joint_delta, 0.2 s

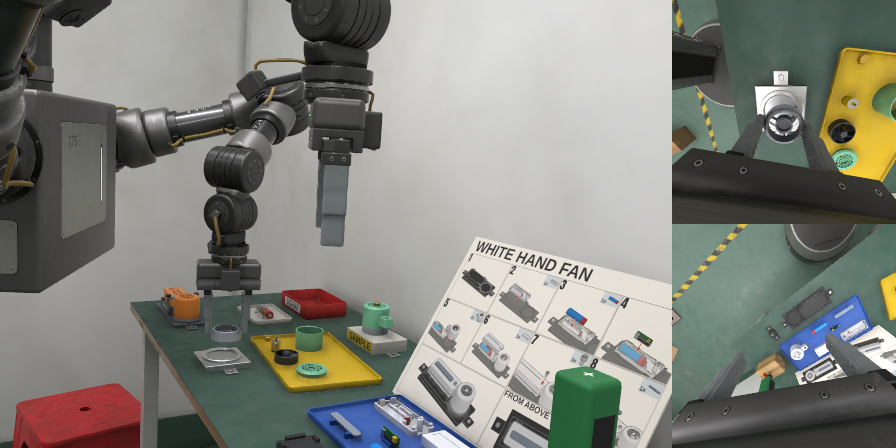R joints -34 141 42 97 -79 39 134, 495 -394 331, 0 0 -100, 0 100 0, 110. L joints 109 7 -118 132 -59 -2 130, 353 96 69, 0 0 -100, 98 18 0, 53. Torso joints 685. Camera 455 -1014 414, 8 99 -13, 100 -7 6

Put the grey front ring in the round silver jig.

R500499501502500500501500 L473490486501500465494490
